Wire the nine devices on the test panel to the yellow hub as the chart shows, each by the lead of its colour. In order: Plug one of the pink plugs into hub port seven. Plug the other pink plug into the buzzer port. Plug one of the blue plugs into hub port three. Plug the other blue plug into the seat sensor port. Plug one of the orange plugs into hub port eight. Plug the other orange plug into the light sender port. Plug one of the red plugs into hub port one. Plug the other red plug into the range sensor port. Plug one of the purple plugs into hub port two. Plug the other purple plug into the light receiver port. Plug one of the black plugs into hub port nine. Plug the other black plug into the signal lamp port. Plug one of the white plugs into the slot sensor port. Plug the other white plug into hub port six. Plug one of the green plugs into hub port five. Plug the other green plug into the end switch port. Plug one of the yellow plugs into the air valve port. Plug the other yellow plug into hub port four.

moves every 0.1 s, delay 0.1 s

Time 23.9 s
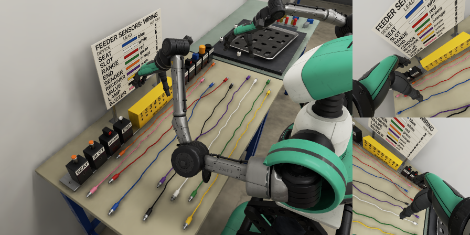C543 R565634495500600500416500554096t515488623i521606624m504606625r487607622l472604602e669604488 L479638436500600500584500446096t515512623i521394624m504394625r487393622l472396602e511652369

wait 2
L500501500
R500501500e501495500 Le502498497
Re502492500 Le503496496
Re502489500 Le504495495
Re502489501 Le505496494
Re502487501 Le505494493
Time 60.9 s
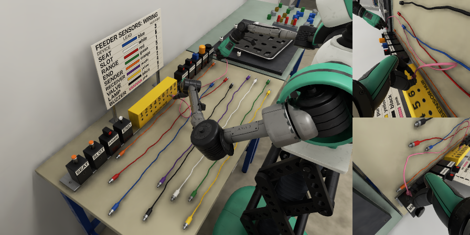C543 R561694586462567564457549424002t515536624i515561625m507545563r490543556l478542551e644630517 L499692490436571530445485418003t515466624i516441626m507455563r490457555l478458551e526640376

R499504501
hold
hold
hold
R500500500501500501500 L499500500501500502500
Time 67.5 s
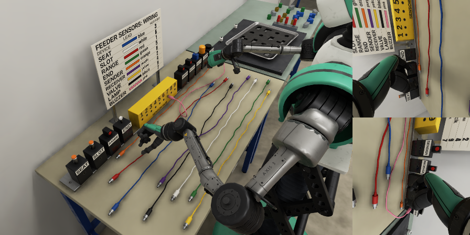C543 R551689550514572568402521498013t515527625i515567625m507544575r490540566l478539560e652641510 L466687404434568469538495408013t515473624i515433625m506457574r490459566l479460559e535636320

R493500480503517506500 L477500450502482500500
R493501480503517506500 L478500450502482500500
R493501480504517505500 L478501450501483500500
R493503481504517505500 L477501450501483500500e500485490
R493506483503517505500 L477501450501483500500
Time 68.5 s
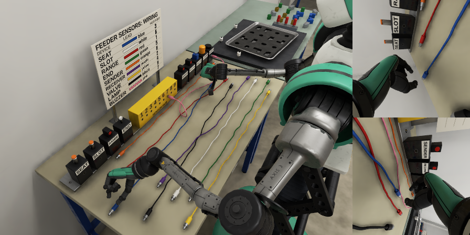C543 R546697533540570559417501556013t515527625i515567625m507544575r490540566l478539560e633657492 L447696359463571440584499446013t515473624i515433625m506457574r490459566l479460559e537631313

L501507502500497501500
R500501500 L501501501
R500500500
hold
R500503500500499500500t500502500i500499500 L500502501500501500500
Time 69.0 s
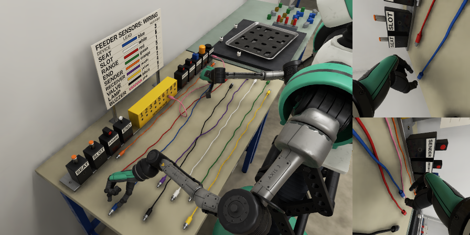C543 R546700533541571558419500559013t515527625i515567625m507544575r490540566l478539560e631658490 L447699359465571439587500450013t515473624i515433625m506457574r490459566l479460559e538635316

R501507502499497500500t500507499i501494499m499500499r500500499l500500499 L500505500500502500500t500495499i500505499m500500499r500500499l500500499
R502510502499496499500t500502500i500498500m499500500r500500501l501500500 L501509500499503499500t500499500i500501500m500500501l500501500
R502511501t500504499i500497499r500500501 L501512500t500497500i500503500m500499500
R501511500t501509498i501492498m500500497r500500498l500501498 L500512500t500491498i501508498m500500498r500500498l500500498
R500510500t500501500i500499500m501500500r500500499l500501500 L500509500t500500501i500501500m500500501r500501500l500500501
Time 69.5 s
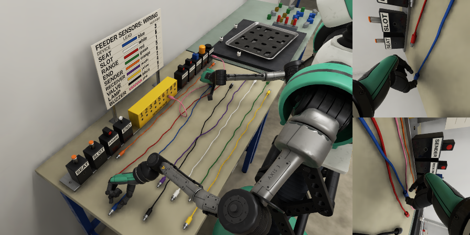C543 R546705533540571559417501555006t515532624i516563625m506544574r490540566l479539559e632659490 L447703359463571440585499447009t515470624i515435625m506457574r490459566l479461559e538636317

R500508500t500503499i500497499m500500499r500500499l500500499 L500507500t500503501m500500501l500500501
R500506500t500494501i499505501m500500502r500500502l500500501 L500506500
R500504501t500495501i499504501r500500501l500499501 Lr500500501
Rt500494502 L500502500i500498501
R500503500500500500500t501496501i499505502
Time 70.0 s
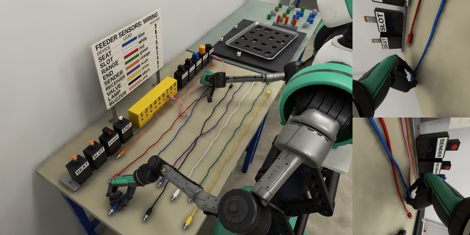C543 R546707533539571559417501555007t514531624i515562624m506544574r490540566l479539559e632659489 L447706359463571440585499447009t515471624i515436625m506457574r490460566l479461560e538638318

Lt501502500
Rt501505500i500497501 Lt500495500i500503500
Rt502509498i501495498m500500499 Li500504500
Rt502517496i502487496m500500497r500500497l501501498 Lt500497500i500502500
Rt502518494i503483494 Lt501493498i501508498m500500499r500499499l500500499
Rt502513496i502486496m500500497r500500497l501500497 Lt501488496i502513496m500500497r500500497l501500497
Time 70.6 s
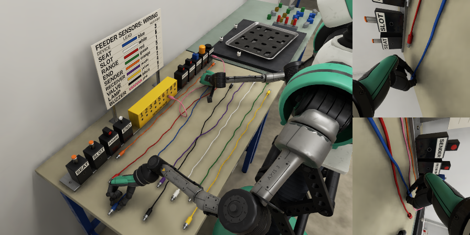C543 R546707533539570559417500555002t515535624i515561625m506544573r490540565l479539559e632659489 L447706360463571440585500447005t515467624i515438625m506457574r490460566l478461560e538638318

Rt502514496i503485495m500500497r500500497l500500498 Lt501488496i502514496
R501502500t502516495i503483494m500500497r500500497l500500498 L501501499t502486495i503517494m500500497r500500497l501499497
R501500500t502517494i503482493m500500497r500500497l500500498 L501499499t502485495i503518493m500500497r500500497l501499497
R501496500m500500497r500500497l501501498 L501496499i503518493m500500497
R501491500m500500497l500501498 L500491500t501487496i502515495m500500497r500500497l500500498
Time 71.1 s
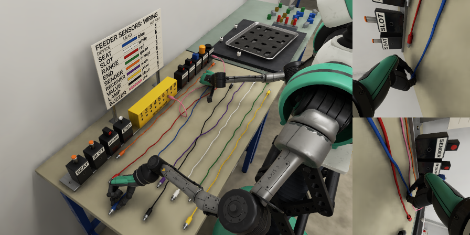C543 R546707533539571559417500555001t515536624i515560625m506544569r490540560l479540555e632659489 L447705359463571440585499447001t515464624i516440625m507456570r491460562l479460556e539638318

R501486500t501511496i502487496m500500497r500501497l500501498 L500486500t501492498i502509497m500500497l500500498
R501482499t501507498i501492498m500500497l500500498 L500482500t501494498i501507498m500500497r499500497l500500498
R500482500m500500497l500501498 L500482499m500500497r499499498l500499498
R500485500m500501498r499501499 L500485500t501493498m500500497
R500490500 L499489500m500499498r500499499l500499499
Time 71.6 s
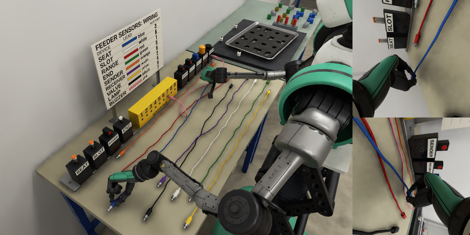C543 R546700533539571559417501555002t515535624i515561625m507544564r491541557l479541552e633658491 L447699359463571440585499447003t515466624i516441625m507456565r490460558l479460552e538634315

R500495500
Rr500502500 Lr500499499l500499499
hold
hold
Lr500498499
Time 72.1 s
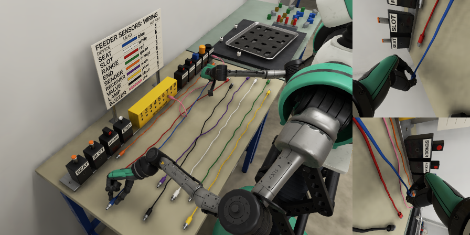C543 R546698533539571559417501555003t515535624i515560625m507545563r490543556l478542551e633658491 L447696359463571440585499447003t515466624i516441625m507455563r490458557l478458551e538633315

hold
hold
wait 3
R500492500500497500500 L501492500499502500500
R500484498500494499500 L501484500498506500500
R497478493500489499500 L500480500497511500500
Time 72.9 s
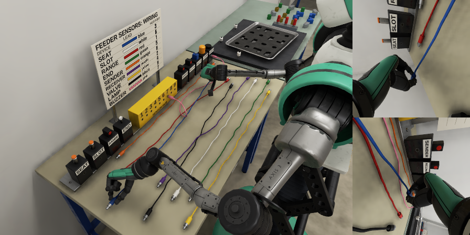C543 R546697533539571559416501554003t515535624i515560625m507545563r490543556l478542551e633658492 L447695360463570440584499446003t515466624i516441625m507455563r490457556l478458551e538632314

R492477486500484498500 L499481502495516499500
R484484476500482498500 L497485504494518498500t500491498i501508498
R477493467500482498500e496498502 L496491505495518498500t500492498i501507498
R473499463500482498500 L495496506495518499500t501491497i502509497
R472499462500481498500 L495498507494518499500t501489497i502511496
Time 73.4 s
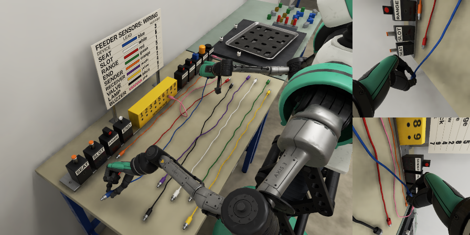C543 R540688524523570568405503530003t515535624i515560625m507545563r490543556l478542551e635656494 L446686361448566446567492426003t515465624i516440625m507455563r490457556l478458551e537622308

R474500462500481498500 L495499507494518498500t502487496i502513496
R475499463500481498500t501509497i502491497 L496498506495518498500t502485495i502514495m500500499
R474499464500481499500t501511496i502489496 L496498506495519499500t502484494i502516494
R474499464500482499500t501509497i501491497r500500499 L495499506494519499500t502483494i503517493
R474499463500482498500t501511497i501490497 L494499507494518499500
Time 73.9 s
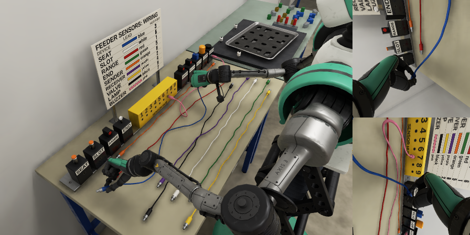C543 R525687504501568573400506496002t515535624i516560625m507545563r490543556l478542551e630657492 L443686365434563459539482410002t515465624i516441625m507455563r490457556l478458551e536617307

R473499463500481498500t502513496i502488496 L495499507495518498500
R473499464500481498500t502515495i502486495 L495499507495518498500
R474499465500481498500t502516494i503484494 L495498506494519498500
R474498464500481499500t502518493i503482493e480493499 L495498507494519499500
R474498464499481499500 L494498506494519499500
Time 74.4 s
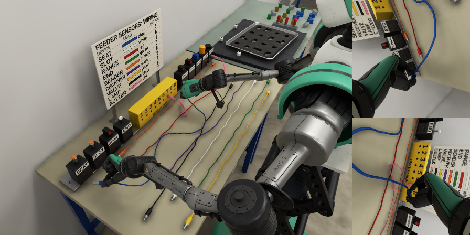C543 R510687485480568570408510463002t514536624i516560625m507545563r490543556l478542551e620656490 L440685369425561476507471405002t515465624i517441625m507455562r490457556l478458551e534614308

R474499465499481498500 L494499507494518498500
R473499465500481498500t503517494 L494499507494518498500
R473499465500482498500 L493500508494519498500t502486495i501514495
R474498468499482498500 L492499508494519499500t503484494i502516494
R474499478499481498500 L490500509495519499500t503483494
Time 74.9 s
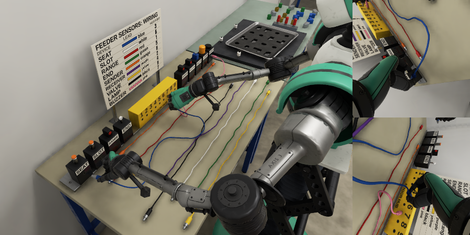C543 R495686465460569560426514435002t514536624i516560625m507545563r490543556l478542551e608651487 L436685373421562494476461411002t515465624i516441625m507455562r490457556l478458551e530616312

R476500490500482498500 L488500509495517499500t503485495i503515495
R481501500499486499500 L488500509496514499500t502487496i501513495
R488501506499491500500 L490500507497509499500t502493498i500508497
R495500505 L495500504498504500500t501494498i500507498
R499499502t502515495i503485495 Lt501493498
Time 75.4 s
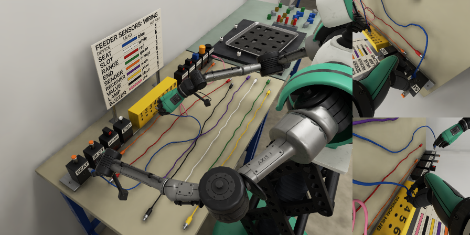C543 R483687460447570548446515417002t515536624i516560625m507545563r490543556l478542551e599644487 L430685378423563511452456424002t515465624i516441625m507455562r490457556l478458551e526621321

Rt501509497i501491497
Rt501507498i501492498 L501499499500500500500
L500500500
hold
R500500501
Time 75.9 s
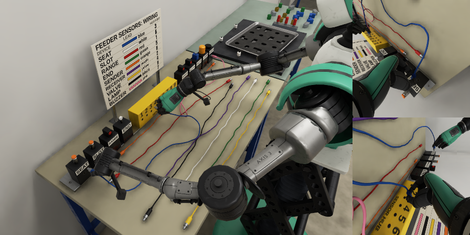C543 R483687460446570547447515417003t514535624i516560625m507545563r490543556l478542551e599644487 L430685378423563511452455425003t516466624i516440625m507455562r490457556l478458551e525622322

R501501501500499500500
hold
hold
hold
R498502500499502499500 L497503498498503498500
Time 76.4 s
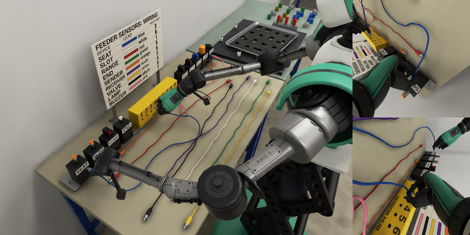C543 R483687460446570546447515416003t514535624i516560626m507545563r490543556l478542551e599644487 L430685378423563511452455425003t516466624i516440625m507455562r490457556l478458551e525622322

R496505501499503498500 L494507496497505496500
R494510501 L493512498
R495515502500501500500 L494516500
R496515503 L496515501
R497512503 L497511501500500500500
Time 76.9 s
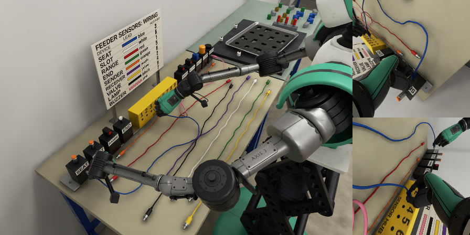C543 R481691461448571547445515418003t514535624i516560626m507545563r490543556l478542551e597644485 L427690378426566513447455428003t516466624i516440625m507455562r490457556l478458551e523624328

R497506502 L497506502
R497502502 L496502503
R497500502 L496500502t499493498
R496500502 L496500502
R496500503 L496500503
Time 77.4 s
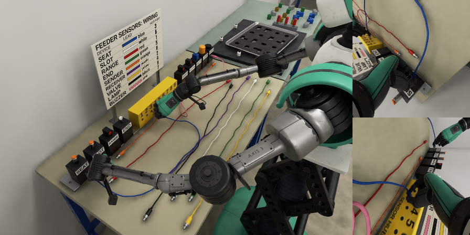C543 R479695462448571547445515418003t514535624i516560626m507545563r490543556l478542551e596643483 L425693379426566513447455428003t516466624i516440625m507455562r490457556l478458551e522626333

R496499503 L496499503
L498499502
hold
Rt502510497i502490497
Rt501508498i501492498
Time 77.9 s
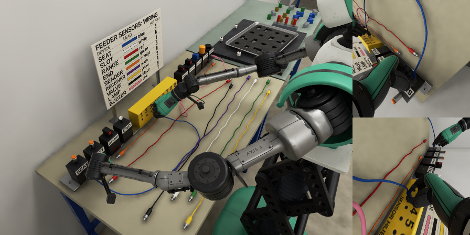C543 R478695463448571547445515418003t515535624i516560626m507545563r490543556l478542551e595642482 L424693379426566513447455428003t515466624i516440625m507455562r490457556l478458551e521626335

Rt501509497i501491497
Ri501492497 Lt500492498i501509497
Rt501510497i501491497 Lt500491497i502510496
Rt501509498i501492498 Lt500489497i502512496
R498500502t502513496i502487496 L498500502t500487496i502513495m500500501
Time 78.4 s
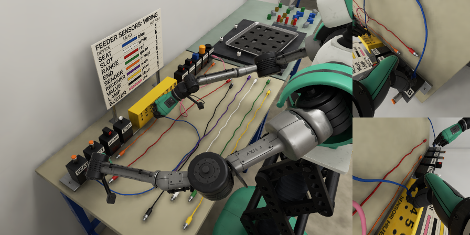C543 R478695463448571547445515418002t515535624i516560625m507545563r490543556l478542551e595642482 L424693379426566513447455428003t515466624i516441625m507455562r490457556l478458551e521627335

R497501504t502517494i503483494 L496500503
R495500505t502520492i503480492 L495500504t501485495i503515495
R494500506t502523491i503477490 L494499505t501482493i503518493
R494500506t503526489i505474488 L494500506t501479492i504520492
R494501505t502528487i501471486 L494500506t500477490i504524489
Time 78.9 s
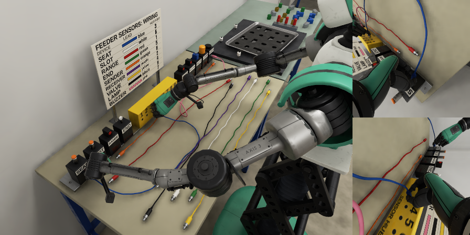C543 R477695464448571547445515418001t516536624i520560626m507545563r490543556l478542551e594642482 L423693380426566513447455428002t516465624i516441625m507455563r490457556l478458551e520627338

R495501503t505528487i496472485 L494500505t500474489i504527487
R493500506t508528487i503472486 L494501505t499473488i502529486m500500499
R492500507 L493501506
R492500507 L492500506500500500500
R494501507 L493499505i505528486
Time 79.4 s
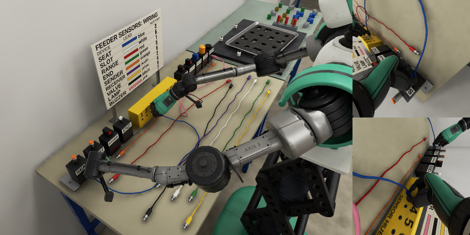C543 R476695464448571547446515417001t514536624i516559625m507545563r490543556l478542551e592641481 L422693381426567513447455428001t518464624i516442625m507455562r490457556l478458551e519627341

Ri505473487
R499502504 L497500503
R503502501 L501501500
R504502500 L502501499
hold
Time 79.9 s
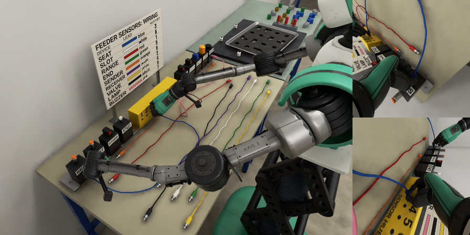C543 R475694464448571547445515418000t516537624i516559625m507545563r490543556l478542551e593641481 L422693381427567513447455428001t517465624i517442625m507455562r490457556l478458551e519626340

L501499501
hold
Rt504526489i505475489 Lt499475489i503525488
Rt502512496i502488496 Lt499488496i501512496
Rt500499500i500501500 Lt500501500i499500500
Li500499500
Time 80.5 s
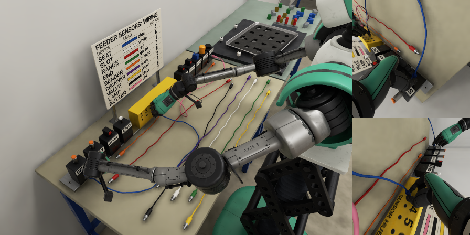C543 R476694465448571547445515418001t515536624i516559625m507545563r490543556l478542551e593641482 L422693381427567513447455428002t517465624i517442625m507455562r490457556l478458551e519627339

Rt500498500i500501500 Lt500501500i500498500
Rt501498500i500501500 Lt500501500i500498500
Rt501496500i500502499 Lt500503500i500496500
Rt500493500i500505499m500498503r500498504l500500503 Lt499506500i499495500m500501505r500502503l500502504
Ri500506499m500499503r500499504l500499503 Lm500501506l500501503
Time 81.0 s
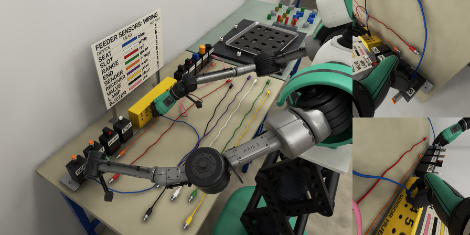C543 R476695465448571547445515418006t516533624i515564625m507545563r490543556l478542551e593641482 L422693381427567513447455428007t517469624i517438625m507455562r490457556l478458551e519627339

Ri499504500m500499507r500498507l501498506 Lt499503500i499497500m500500506r500502507l501502506
Ri500500501m500500506r500499504l500499503 Lt499500500m499500506r500500504l500500503
R503495497i500498501m500500506r500500503l500500503 L502498499i499499500m499500505r500500503l500500503
R508489493m500500502r500500502l500500502 L505495499m500501504r500500502l500500502
R518483495500502500500m499500502r500500502 L510490498m500500502
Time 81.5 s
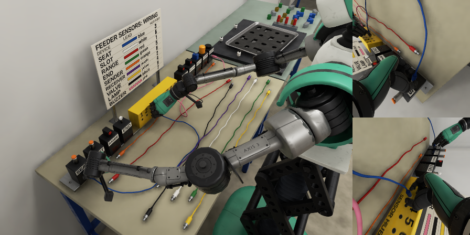C543 R477694464448571547445515418013t515527624i515568626m507543571r490541563l478540557e594642482 L422693381427567513447455428013t516473624i516433625m506457572r490459562l478460557e519626339

R528479503500504500500m499500502r500500502 L517485498501499500500m500500502r500500502
R532483519500507501500r500500502l500500501 L520484502502496500500r500500502l501500501e510489468
R531492535500510501500 L521486508504492500500
R528499545499511501500m500500501r500499501 L518491514505490500500r500501501
R527501547499511502500l501499501 L513496516506489500500l500501501
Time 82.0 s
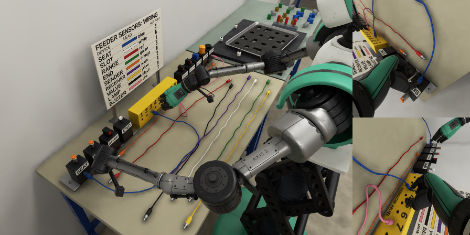C543 R490686471452571552437514423013t515527624i515567626m506543573r490541566l478540559e606646492 L430687382426566510451457424013t515473624i515433625m506457574r490459565l479460559e524623325

R527501547500511502500 L509498517506489500500
R528501546500511501500 L508499516506489499500
R528500546500511501500 L507499516506489500500
R528500546500511501500 L507500516506489500500
R528500547500511501500 L508500516506489500500
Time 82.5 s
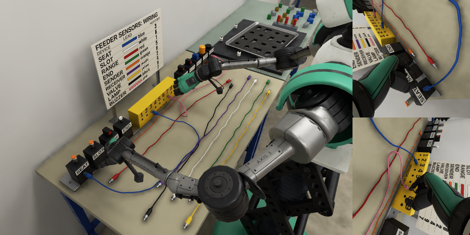C543 R504687496461570560423511437013t515527624i515567626m506543574r490540567l479539560e623647502 L436686390425566502468466412013t515473624i515433625m506457574r490460566l479461560e526622321

R527500547500511501500 L508500516506488500500
R527500546500511502500 L507500517506488500500
R527500546499510502500 L507500517506489500500
R527500546499510501500 L508500517506489500500
R527500547500511501500 L508500516505489500500
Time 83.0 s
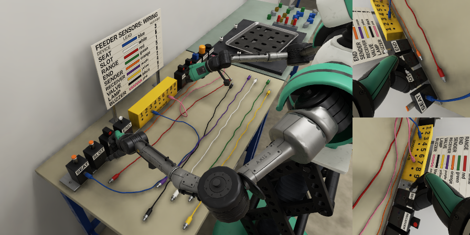C543 R519687520471570565412508453013t515527624i515567626m506543574r490540567l479539560e637644508 L439686398425566493487475404013t515473624i515433625m506457574r490460566l479461560e526624322

R528501546500511501500e521490508 L507500516505488500500
R528500547500511502500e519489508 L507500516506488500500
R527500547500511502500 L507500516506488500500
R527500546500511502500 L507500516506489500500
R527499547500511501500 L507502516506489500500
